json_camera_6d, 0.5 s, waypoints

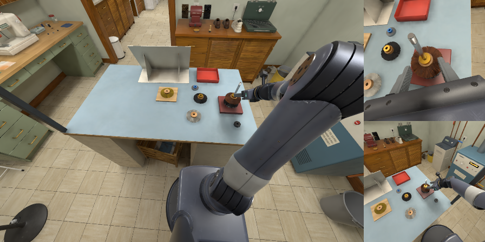R 346 -158 711, -23 -16 96, 95 -25 18, 58. Base. Head 4 56. Camera 1492, 0 -56 -83
{"arm": {"position": [0.346, -0.158, 0.711], "rotation": [-0.212, -0.955, -0.206, 0.951, -0.250, 0.183], "gripper": 0.058}, "base": [0.000, 0.000, 0.000], "head": [0.068, 0.978]}

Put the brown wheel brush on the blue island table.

{"arm": {"position": [0.341, -0.160, 0.742], "rotation": [-0.213, -0.955, -0.204, 0.951, -0.251, 0.182], "gripper": 0.053}, "base": [0.000, 0.001, 0.000], "head": [0.067, 0.976]}
